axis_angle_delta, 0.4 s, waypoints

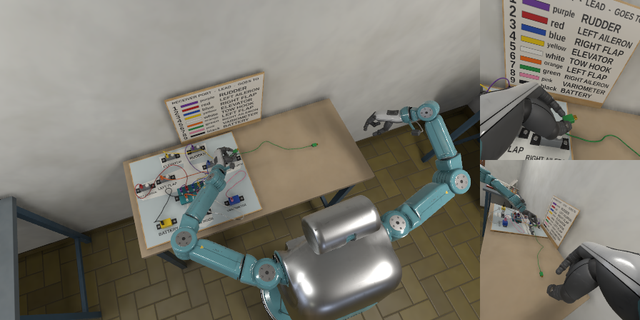R 475 -389 242, -4 31 -95, 75 64 18, 15, tips 15 26 124, 15 68 126, 7 44 74. L 648 177 97, 27 -77 -57, -94 -34 1, 5, tips 17 -33 124, 16 -60 125, 7 -45 65. Base. Camera 28 336 1356, 41 -13 -90, -33 -94 -2

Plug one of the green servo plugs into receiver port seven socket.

right position: 0.0 0.0 0.0; gripper: 1.5; thumb: 0.0 -0.1 0.1; index: 0.0 0.0 0.0; middle: 0.0 0.0 0.0
left position: -0.1 0.2 -2.8; rotation: -0.43 -0.85 0.31 0.1; gripper: 0.0; thumb: 0.1 -0.4 -0.1; index: 0.0 0.4 -0.1; middle: 0.0 0.0 0.0
